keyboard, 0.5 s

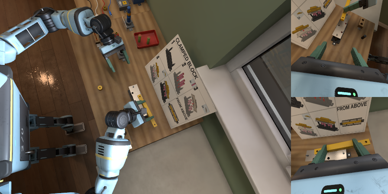R 91 778 164, 66 67 34, 47 -1 -88, 79. L -49 743 384, 41 69 -60, -82 0 -57, 79. Base. Camera 919, 10 95 28, 99 -11 0

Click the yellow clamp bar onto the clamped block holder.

R> a39 f14 w61 e5 x10 L> a10 r5 w14 q1
